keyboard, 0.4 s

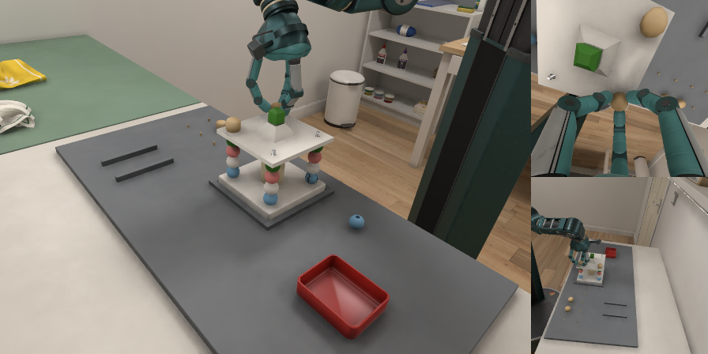R 36 273 651, 0 100 0, -53 0 85, 23, tips 0 -20 152, 17 10 152, -17 10 152. Base. Camera 429, 3 56 83, 100 -5 0

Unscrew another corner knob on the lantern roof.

> e36 z12 thumb 0 -6 0 index 6 4 0 middle -5 4 0
